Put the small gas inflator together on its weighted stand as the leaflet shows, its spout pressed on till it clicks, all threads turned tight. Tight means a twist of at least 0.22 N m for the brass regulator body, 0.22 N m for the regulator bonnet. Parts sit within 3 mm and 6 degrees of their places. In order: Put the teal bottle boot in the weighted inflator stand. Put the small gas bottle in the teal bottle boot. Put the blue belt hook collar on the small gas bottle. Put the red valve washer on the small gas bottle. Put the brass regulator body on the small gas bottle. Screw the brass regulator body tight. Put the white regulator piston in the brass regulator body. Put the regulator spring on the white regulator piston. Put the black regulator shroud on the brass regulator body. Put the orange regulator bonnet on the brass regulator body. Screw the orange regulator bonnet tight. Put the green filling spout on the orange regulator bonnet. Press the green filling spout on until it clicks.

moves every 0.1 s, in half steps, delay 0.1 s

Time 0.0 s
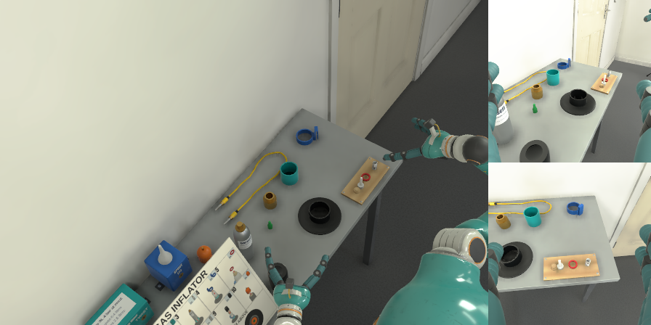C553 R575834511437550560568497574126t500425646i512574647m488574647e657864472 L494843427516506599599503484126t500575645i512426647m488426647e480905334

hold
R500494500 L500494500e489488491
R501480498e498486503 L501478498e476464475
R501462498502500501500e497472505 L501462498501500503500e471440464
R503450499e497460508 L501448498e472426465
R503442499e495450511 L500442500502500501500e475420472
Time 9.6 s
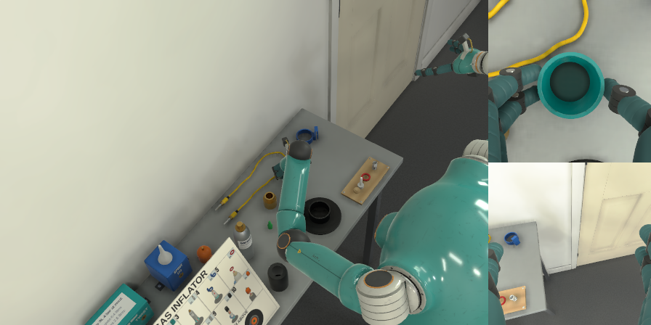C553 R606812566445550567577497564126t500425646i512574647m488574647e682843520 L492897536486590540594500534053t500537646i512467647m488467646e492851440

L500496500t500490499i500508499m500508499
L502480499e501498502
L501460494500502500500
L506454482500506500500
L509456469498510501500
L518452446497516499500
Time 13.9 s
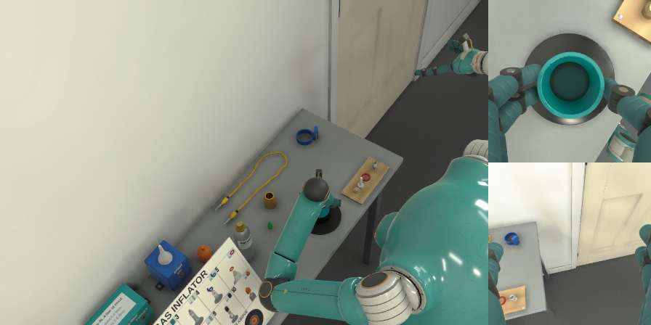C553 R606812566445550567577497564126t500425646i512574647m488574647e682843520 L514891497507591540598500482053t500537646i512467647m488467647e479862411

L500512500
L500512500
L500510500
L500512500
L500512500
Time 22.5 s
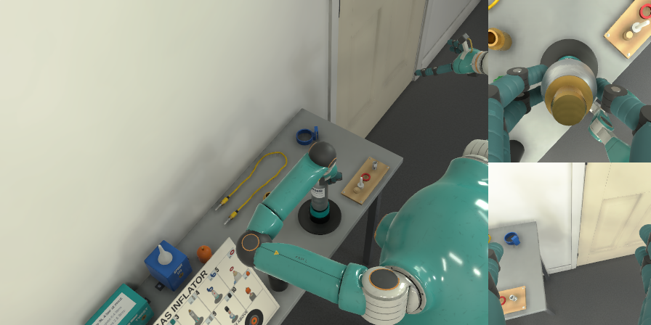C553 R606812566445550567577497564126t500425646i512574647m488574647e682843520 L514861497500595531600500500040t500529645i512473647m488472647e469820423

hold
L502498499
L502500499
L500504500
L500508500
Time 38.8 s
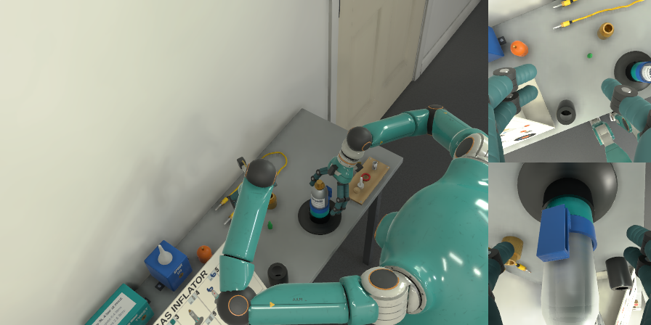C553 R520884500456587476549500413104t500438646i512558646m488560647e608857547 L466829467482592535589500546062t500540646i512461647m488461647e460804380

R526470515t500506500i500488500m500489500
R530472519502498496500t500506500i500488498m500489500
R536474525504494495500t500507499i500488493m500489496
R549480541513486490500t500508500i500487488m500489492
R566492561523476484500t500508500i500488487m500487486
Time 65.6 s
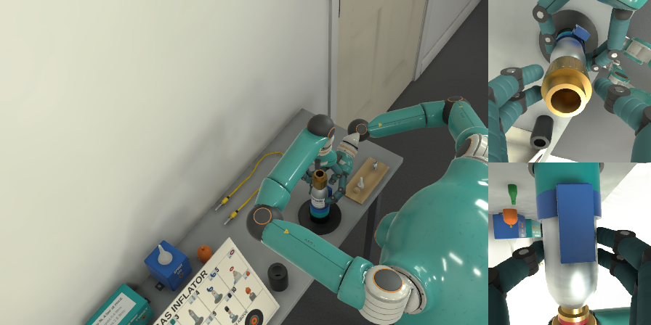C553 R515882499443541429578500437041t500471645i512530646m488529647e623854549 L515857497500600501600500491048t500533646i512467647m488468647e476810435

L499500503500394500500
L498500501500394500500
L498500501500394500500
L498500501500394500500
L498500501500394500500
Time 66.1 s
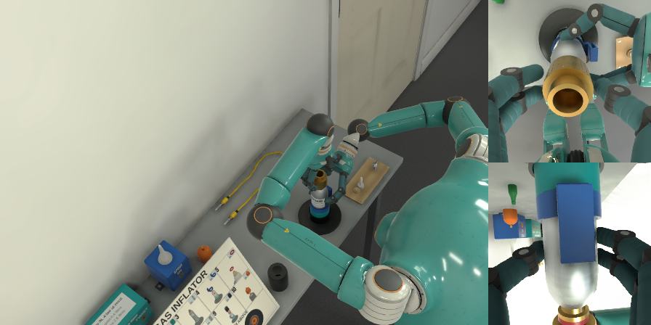C553 R515882499443541429578500437041t500471645i512530646m488529647e623854549 L514857498501600501562499578048t500533646i512467647m488468647e476809435

L498500501500394500500
L498500501500392500500
L498500501500394500500
L497500499500396500500
L499500498500394500500
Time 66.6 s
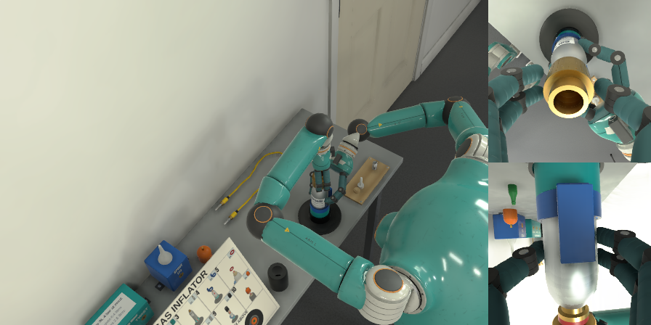C553 R515882499443541429578500437041t500471645i512530646m488529647e623854549 L514857498501600501479499598048t500533646i512467647m488468647e476808435

L499500498500392500500
L499500498500394500500
L499500498500394500500
L499500498500392500500
L499500498500400500500
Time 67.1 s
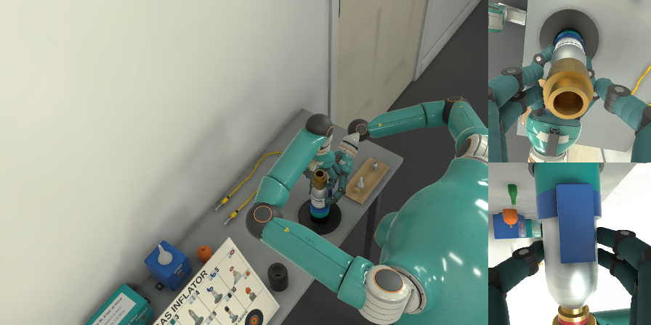C553 R515882499443541429578500437041t500471645i512530646m488529647e623854549 L514857498500600501404500526048t500533646i512467647m488468647e476807434

L499500498502438499500
hold
L500500500500496500500
hold
hold
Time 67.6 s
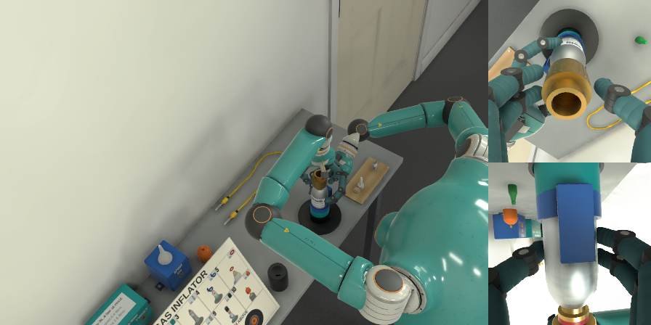C553 R515882499443541429578500437041t500471645i512530646m488529647e623854549 L513857497501600502401501489048t500533646i512467647m488468647e476807434

L500500500500502500500t500496500i500504500m500504500
Lt500495500i500505500m500505500
L500500500500502500500t500495500i500505500m500505500
L500500500500504500500t500495500i500505500m500505500
L500500500500512500500t500495500i500505500m500500499
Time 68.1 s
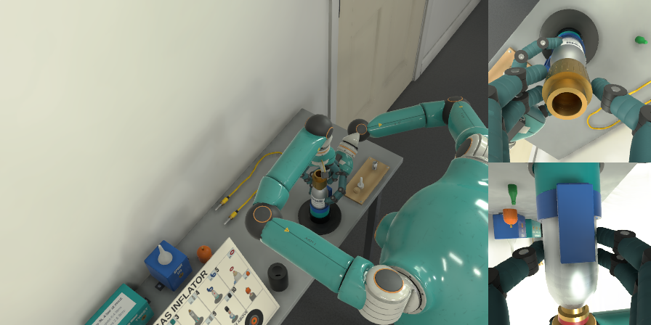C553 R515882499443541429578500437041t500471645i512530646m488529647e623854549 L514857497501600501401501490040t500528646i512471647m488471647e476807434

L500500500500526500500t500498499i500502499m500502499
L500500500500556500500t500492497i500506498m500507498
L501500502500588500500t500489496i500509497m500510498
L501500502500602500500
L501500502500604500500i500508498
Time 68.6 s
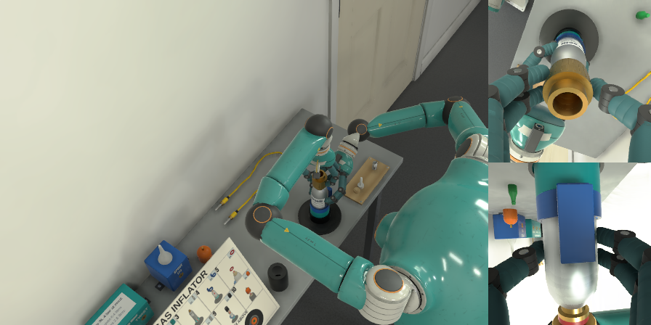C553 R515882499443541429578500437041t500471645i512530646m488529647e623854549 L514857498501600501405500531036t500526645i512473646m488472646e476807434

L501500502500606500500
L503500501500604500500t500489497i500508498m500509498
L503500501498604501500t500488497i500510498m500510498
L503500501498606501500
L503500501500606500500t500487497m500510498
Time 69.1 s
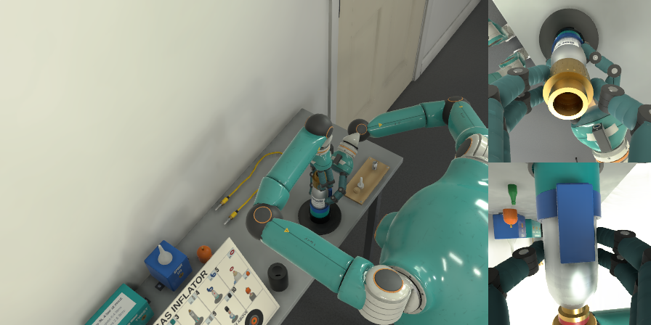C553 R515882499443541429578500437041t500471645i512530646m488529647e623854549 L514857498501600501481499598035t500526645i512474646m488473646e476809435

L502500499500604500500t500485495i500511497m500511497
L503500498500606500500
L503500498500606500500
L503500498500606500500m500512497
L502500499500604500500
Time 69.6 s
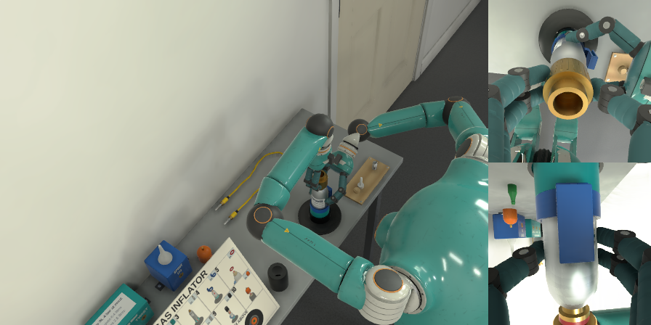C553 R515882499443541429578500437041t500472645i512530646m488529647e623854549 L514857498501600501571498571035t500526645i512474646m488473646e476809435

L501500497500604500500
L501500497500606500500
L501500497501606502500
L501500497501604502500
Rt500529489m500471489 L501500497498604501500
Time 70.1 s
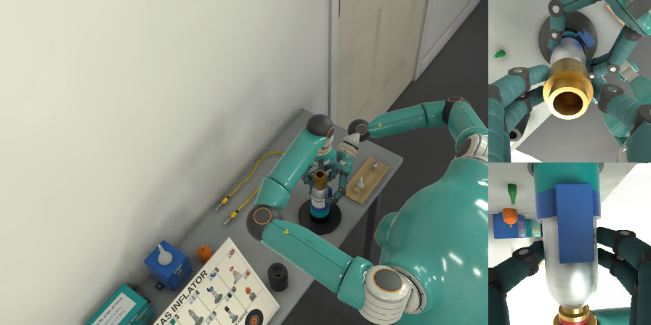C553 R515882499443541429578500437041t500472645i512530646m488529647e623854549 L515857498501600502598500481035t500525645i512474646m488473646e476810435

L499500498498606501500
L499500498500606500500
L498500497500606500500
L498500497500606500500
L497500499500604500500
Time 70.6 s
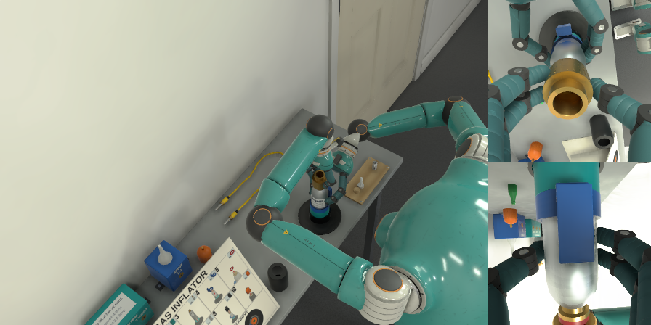C553 R515882499443541429578500437041t500471645i512530646m488529647e623854549 L514857497501600501548501412035t500525645i512474646m488473646e476811434

L497500499501604502500
L497500499501598502500
L499500498500562500500
L500500500500522500500
hold
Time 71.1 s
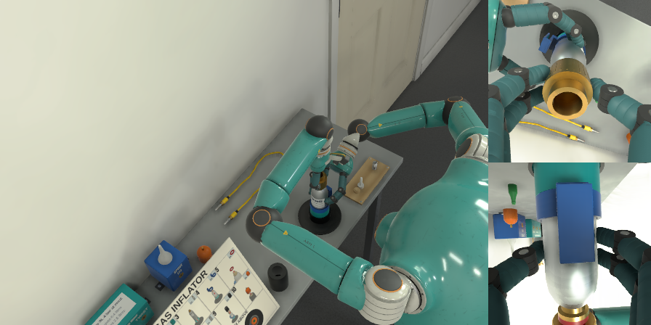C553 R515882499443541429578500437041t500471645i512529646m488529647e623854549 L514857497501600502466502406035t500525645i512474646m488473646e476811434

hold
Lt500490497i500509498m500509498
L500500500500498500500t500497499i500503499m500503499
L500500500500496500500t500501500i500499500m500499500
L500500500500488500500t500502500i500498500m500498500
L500500500500452500500t500503500i500497500m500497500
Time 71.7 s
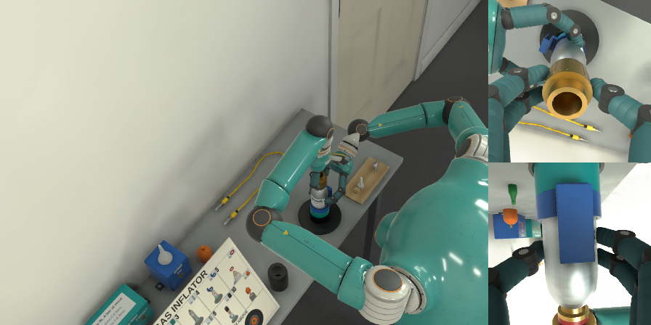C553 R515882499443541429578500437041t500471645i512529646m488529646e623854549 L514857497501600502467502406038t500527645i512472647m488471647e476811434

L502500499500414500500t500504500i500496500m500497500
L502500499500398500500
L503500501500394500500
L503500501499394498500t500502500
L501500502502394499500
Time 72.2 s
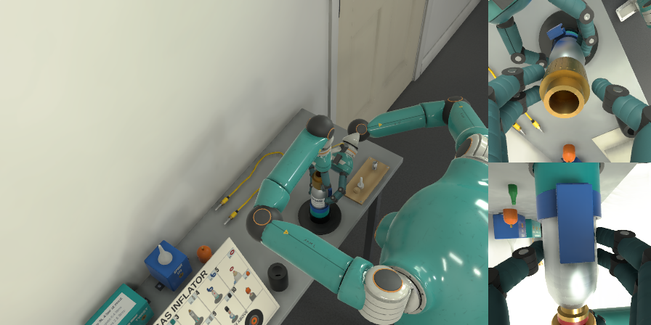C553 R515882499443541429578500437041t500471645i512529646m488529646e623854549 L515857497500600501547501412045t500531645i512468647m488468647e476810435

L501500502502394499500t500502501
L501500502500394500500
L501500502500394500500
L501500502500394500500
L498500501500394500500
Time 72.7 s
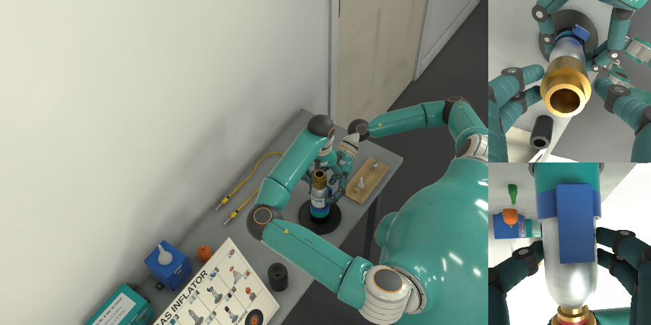C553 R515882499443541429578500437041t500471645i512529646m488529646e623854549 L515857497500600501600500491048t500533646i512468647m488468647e476810435

L499500503502394499500
L499500503502392499500
L498500501500394500500
L498500501499394498500
L498500501500394500500
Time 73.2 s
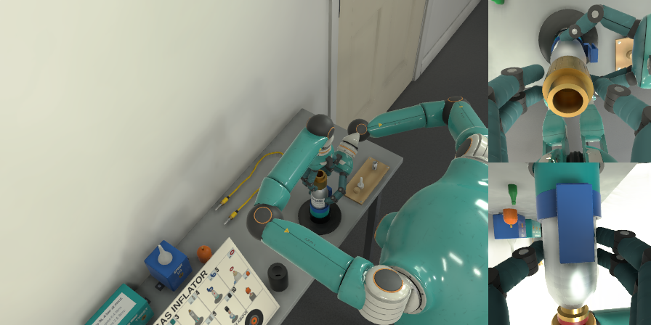C553 R515882499443541429578500437041t500471645i512529646m488529646e623854549 L514857498500600501570499572048t500533646i512468647m488468647e476809435

L498500501500394500500
L498498501500394500500
L497500499500394500500
L499500498500394500500
L499500498500394500500
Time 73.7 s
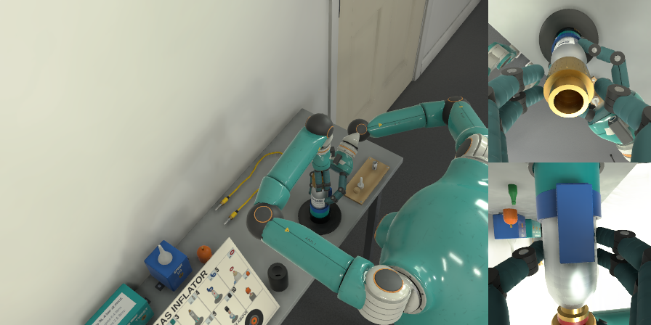C553 R515882499443541429578500437041t500471645i512529646m488529646e623854549 L514857498500600501478499598048t500533646i512468647m488468647e476808435

L499500498500392500500
L499500498502394499500
L499500498502394499500
L499500498500394500500
L499500498499400498500
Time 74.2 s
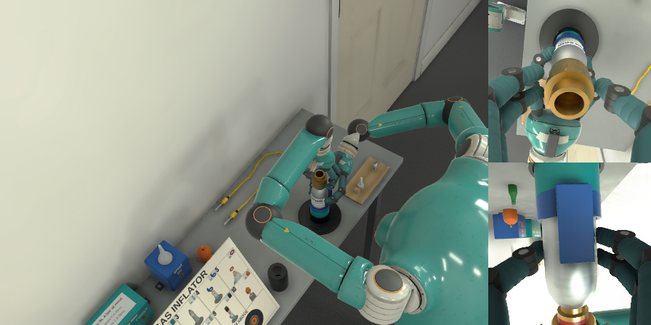C553 R515882499443541429578500437041t500471645i512529646m488529646e623854549 L514857498500600502403500526048t500533646i512468647m488468647e476807434

L500500500499438498500
L500500500500478500500
L500500500
hold
Lt500495500i500504500m500504500
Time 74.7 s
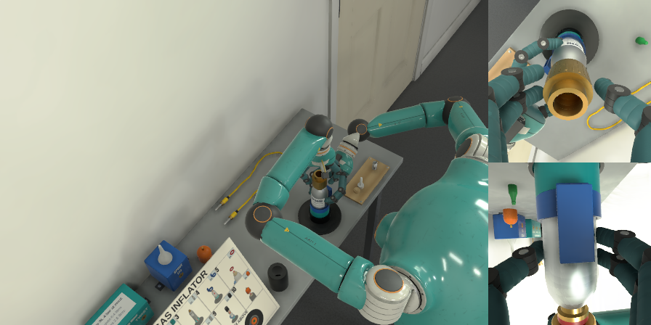C553 R515882499443541429578500437041t500471645i512529646m488529646e623854549 L514857497501600501401501489048t500533646i512468647m488468647e476807434

Lt500494500i500505500m500505500
Li500505500m500505500
L500500500500502500500t500494500i500505500m500505500
L500500500500504500500t500497500i500505500m500501500
L500500500500512500500i500501500m500501500
L500500500500526500500t500493498i500505499m500506499
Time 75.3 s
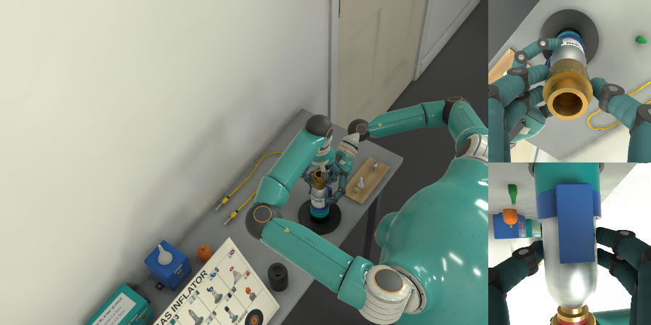C553 R515882499443541429578500437041t500471645i512529646m488529646e623854549 L514857497501600501400501492038t500527646i512473647m488472647e476807434

L501500502500556500500t500487495i500509497m500510497
L501500502500588500500t500483494i500512496m500513496
L501500502500602500500t500484495
L501502502500606500500t500484495i500512497m500512497
L501502502500604500500i500511497
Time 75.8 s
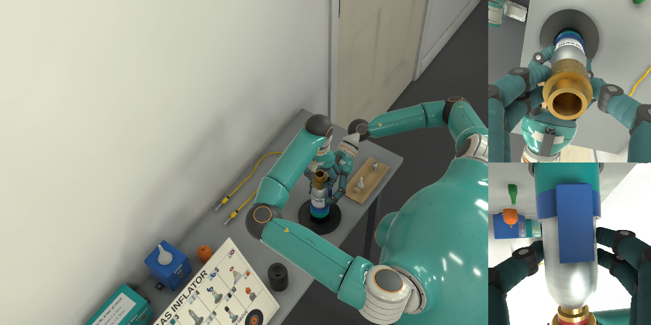C553 R515882499443541429578500437041t500471645i512529646m488529646e623854549 L514857498501600501417500556034t500526645i512475646m488474646e476808434

L503500501501604502500
L503502501501606502500
L503502501500608500500
L503500501500606500500
L504502500501604502500
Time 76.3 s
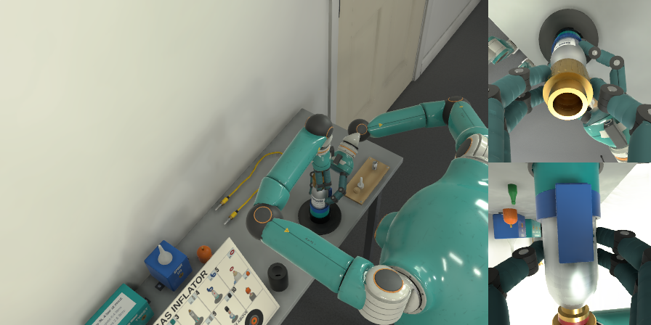C553 R515882499443541429578500437041t500471645i512529646m488529646e623854549 L514857498501600501500499600034t500526645i512475646m488474646e476809435

L503502498501606502500
L503500498500606500500
L503502498500606500500
L503502498500604500500
L503500498500606500500
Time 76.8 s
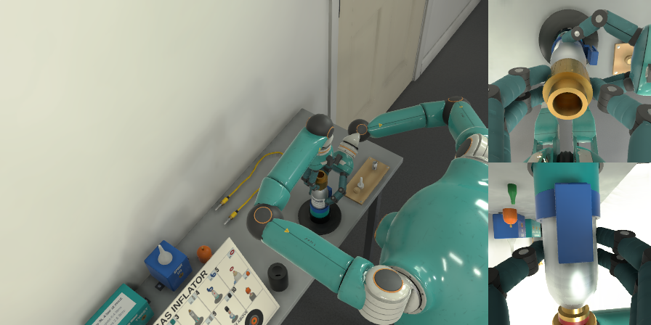C553 R515882499443541429578501437041t500471645i512529646m488529646e623854549 L514857498501600501577499564034t500526645i512475646m488474646e476809435

L502502496500606500500
L501502497500604500500
L501502497500604500500
L500502496500604500500
L500502496498604501500
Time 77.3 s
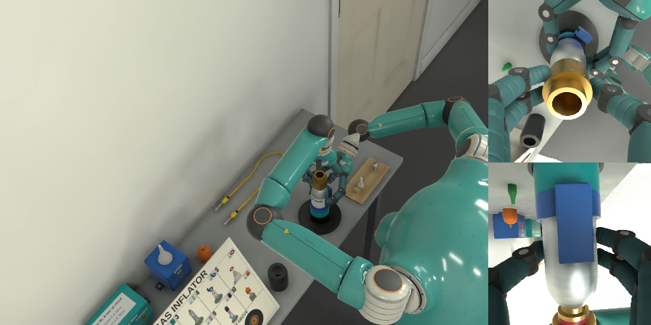C553 R515882499443541429578501437041t500471645i512529646m488529646e623854549 L515857498500600502596500472034t500525645i512475646m488473646e476810435

L498502497498606501500
L499502498497606499500
L498502497499606498500
L498502497500604500500
L496502498498604501500
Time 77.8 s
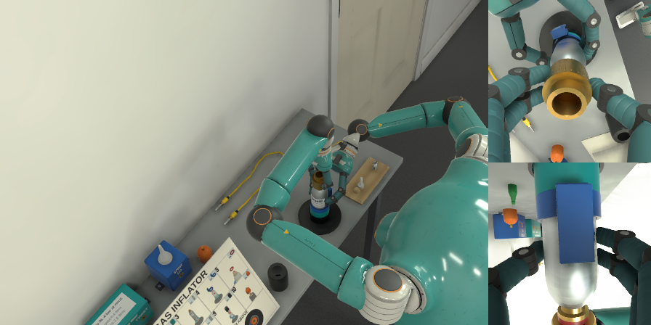C553 R515882499443541429578500437041t500471645i512529646m488529646e623854549 L515857497501600502530501405034t500525645i512475646m488473646e476811434

L497502499498598501500
L497502499498562501500
L499500498500524500500
hold
hold
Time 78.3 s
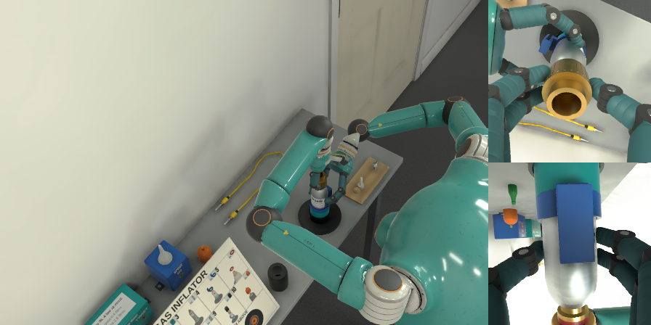C553 R515882499443541429578500437041t500471645i512529646m488529646e623854549 L514858497501600502465502407034t500525645i512475646m488473646e476811434

L500502500498498501500t500488496i500509498m500510498
Lt500496499i500503499m500503499
L500500500500496500500t500501500i500499500m500499500
L499500498500486500500t500502500i500498500m500498500
L500502500500452500500t500503500i500497500m500497500
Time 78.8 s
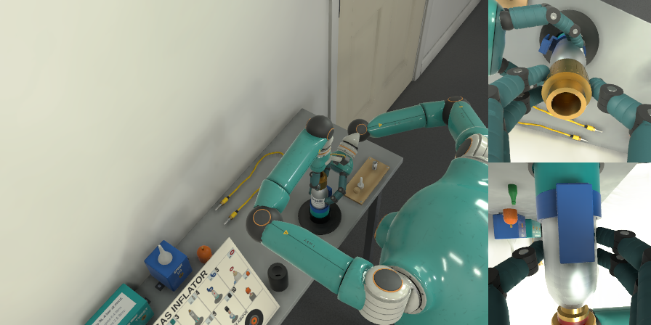C553 R515882499443541429578500437041t500471645i512529646m488529646e623854549 L514857497501600502467502406037t500526645i512473646m488471646e476811434

L500502500500416500500t500504500i500496500m500497500
L501500502499398498500t500506500i500495500m500496500
L503498501499394498500i500496500
L503500501500394500500i500499500m500499500
L503500501500392500500m500501500
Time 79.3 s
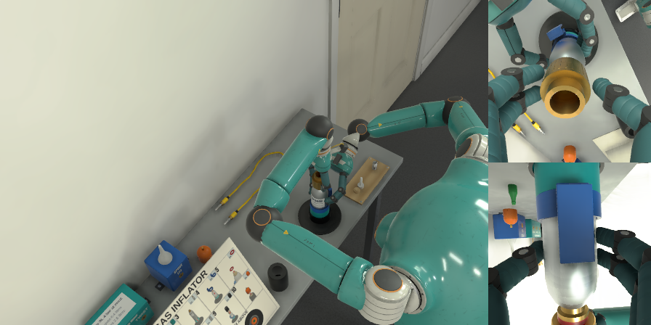C553 R515882499443541429578500437041t500471645i512529646m488529646e623854549 L514858497501600501546501411048t500532645i512467646m488467647e476810434

L501500502500394500500
L501500502500394500500
L501500502502392499500
L501500502502392499500
L499500503500394500500
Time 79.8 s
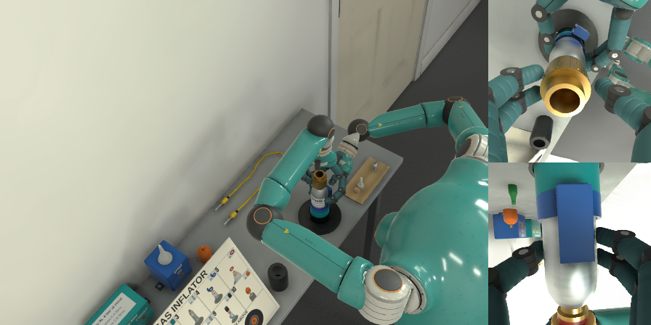C553 R515882499443541429578500437041t500471645i512529646m488529646e623854549 L515858497501600501598500481048t500533645i512468646m488468647e476810435

L499500503500394500500
L499500503500394500500
L498500501500394500500
L498500501500394500500
L498500501502394499500
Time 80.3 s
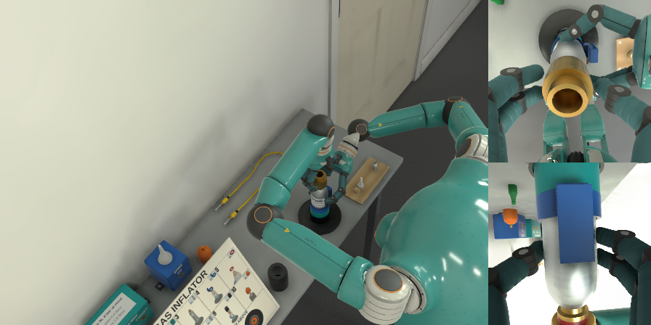C553 R515882499443541429578500437041t500471645i512529646m488529646e623854549 L515858498500600501570499571048t500533645i512468646m488468647e476809435

L498500501502394499500
L497500499499394498500
L497500499499394498500
L497500499500394500500
L499500498500396500500
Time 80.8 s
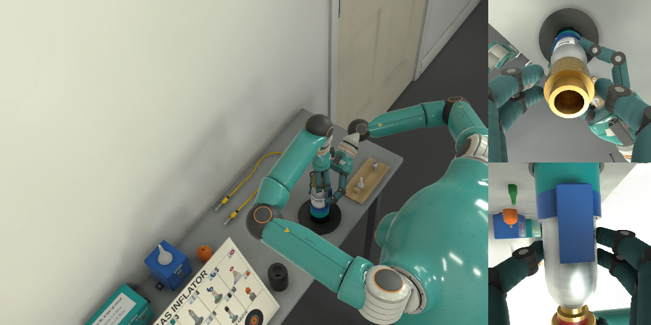C553 R515882499443541429578500437041t500471645i512529646m488529646e623854549 L514858498501600501478499598048t500533645i512468646m488468647e476809435

L499500498500394500500
L499500498500394500500
L499500498500394500500
L499500498500394500500
L499500498500400500500
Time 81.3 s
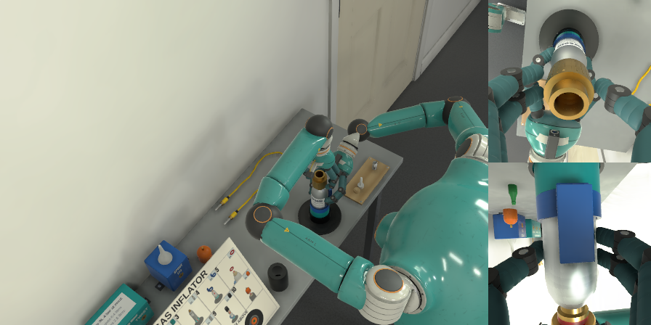C553 R515882499443541429578500437041t500471645i512529646m488529646e623854549 L514858498500600501407500536048t500533645i512468646m488468647e476808434

L500500500500438500500
L500500500500478500500
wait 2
Lt500496500i500504500m500504500
Lt500495500m500505500
L500500500500502500500t500495500i500505500m500505500
